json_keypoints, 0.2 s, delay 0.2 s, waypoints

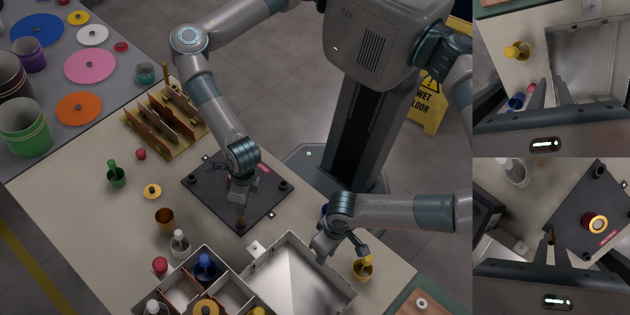R 614 31 921, 0 0 -100, -86 -51 0, 15. L 554 287 909, 0 0 -100, 100 -4 0, 27. Base. Camera 1089 481 2111, -40 -40 -82, -71 70 1
{"right": {"points": [613.9, 30.7, 1040.6, 629.0, 39.4, 920.5, 598.9, 21.7, 920.6]}, "left": {"points": [553.8, 287.9, 1029.1, 576.9, 286.6, 909.0, 530.2, 288.3, 909.1]}, "base": [0.0, 0.0, 0.000]}

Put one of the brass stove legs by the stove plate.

{"right": {"points": [614.0, 29.3, 1029.8, 625.7, 36.3, 909.8, 602.1, 22.4, 909.8]}, "left": {"points": [554.3, 288.5, 1028.8, 577.2, 286.7, 908.7, 530.6, 288.5, 908.8]}, "base": [0.0, -0.2, 0.000]}
